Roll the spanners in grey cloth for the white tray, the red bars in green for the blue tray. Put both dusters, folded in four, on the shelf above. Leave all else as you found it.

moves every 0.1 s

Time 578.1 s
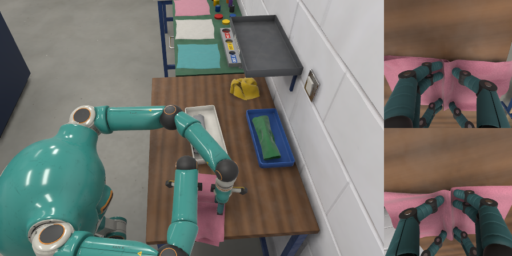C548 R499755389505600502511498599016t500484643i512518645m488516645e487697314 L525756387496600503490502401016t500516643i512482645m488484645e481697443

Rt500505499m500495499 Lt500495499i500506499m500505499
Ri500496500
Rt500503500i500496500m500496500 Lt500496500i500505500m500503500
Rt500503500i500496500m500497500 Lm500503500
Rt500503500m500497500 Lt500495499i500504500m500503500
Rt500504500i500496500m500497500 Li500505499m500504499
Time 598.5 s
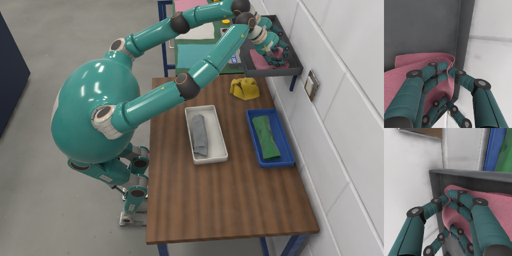C548 R588672496570570509430571496000t500493644i512507646m488506646e495665449 L586672523571571500571429504000t500508644i512492645m488493645e487664556

R501499499 L501500500
Rt500505498i500497499m500496499 L502499500t500497499i500502500m500501500
R502499501t500497500i500503500m500503500 Lt500504501i500496501m500495501
R502498501t500494501i500506501m500506501 L502498500t500508502i500493502m500492502
R502498501t500489501i500511501m500511501 L502498501t500511502i500490502m500489502
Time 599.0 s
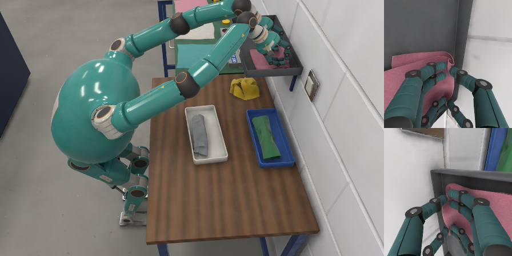C548 R589671497570570509430571496004t500489645i512510646m488510646e495664451 L587671523571571500571429504008t500513645i512488646m488488646e487664554

R502498499t500494501i500506501m500506501 L502498500t500506501i500494501m500494501
R502498500t500493500i500507500m500507500 Lt500505500i500495500m500495500
R501498500 Lt500502500
Rt500497500i500503500
hold
hold
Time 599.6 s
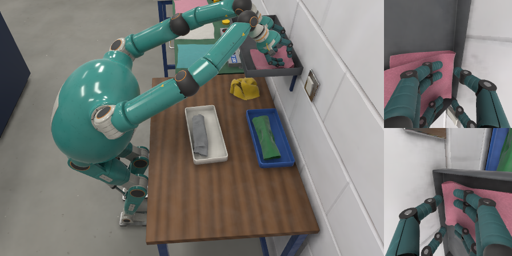C548 R589670497570570509430571496020t500480645i512518646m488518647e495664452 L587671523571571500571429504021t500519645i512482647m488482646e486664552

R504500500500500497500 L504499500500500496500
R506499500500500493500 L507498501501500492500
R507500501501500491500 L508498501501500491500
R507499500501500490500 L507498500500500491500
R507497500501500490500e502501486 L507497500500500491500
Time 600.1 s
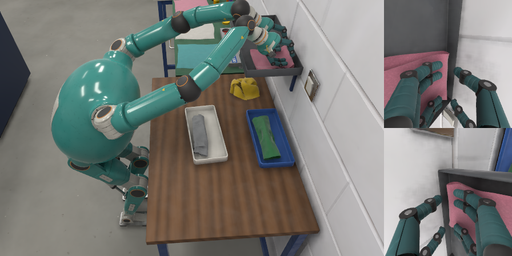C548 R592670497577563509437578496021t500480645i512518646m488518647e496666446 L590670523578563501563422504021t500519645i512482647m488481646e487665559

R506496501501500491500e500499489 L507496501500500491500
R505495501501500492500 L505495501501500491500
R504494500500500493500 L504494500501500492500
R503493500500500493500 L503492500500500493500
R502492500501500493500 L502491500500501494500
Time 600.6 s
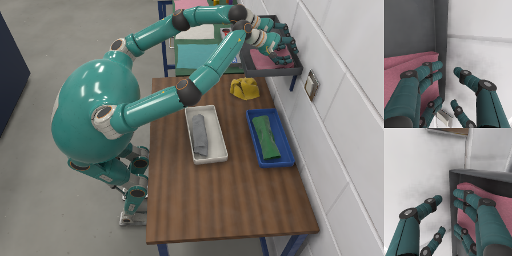C548 R595666497587548509452587497021t500480645i512518646m488518647e496666442 L594666523588548501548412503021t500519645i512482647m488481646e488666565

R498489500501500495500 L498488500500501495500
R495485500500500497500 L495485500500500497500e495491503
R492482500500500497500 L492483499500500497500
R490483499 L490483499500500497500
R486486499500500498500 L486486500
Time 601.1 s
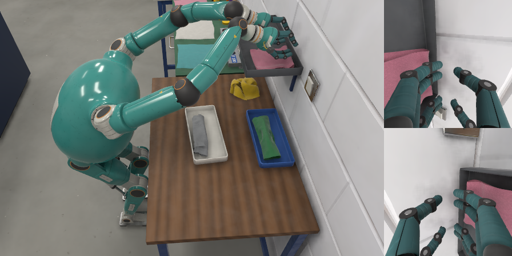C548 R592658497590542509458591498021t500480645i512518646m488518647e495663439 L591658523591542501542409503021t500519645i512482647m488481646e485662567

R481489499 L482488500500500499500
R474493499500500500500 L474493499
R467496499500500501500 L467496499500500501500
R463499498500500502500 L463498500
R462501498 L461500499500500502500
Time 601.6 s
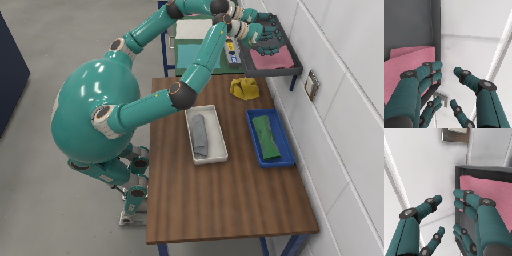C548 R577654496590542510458591498021t500480645i512518646m488518647e491659431 L576654522591542501542409503021t500519645i512482647m488481646e481657577

R462501499500500502500e490491483 L461500499
R461500499e489490486 L461500499500500502500
R461500499499500502500e490491487 L461500500500500502500e486490513
R461501498499500503500 L461500499500500502500
R461500498 L461500499500500502500
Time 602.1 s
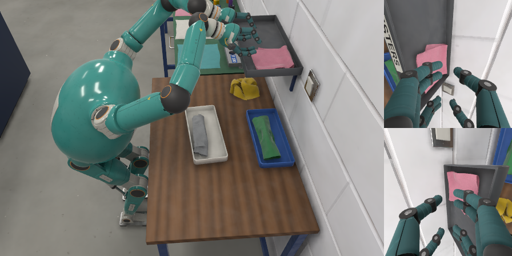C548 R558654496589544510456590497021t500480645i512518646m488518647e486655423 L557654522590544501544410503021t500519645i512482647m488481646e474653586

R462500499500500502500 L462501499501500502500e496500508
R464500499500500502500 L464500500500499502500
R467500499 L468500499500499502500
R474500499 L474499499500500502500
R481500499500500501500 L481500499
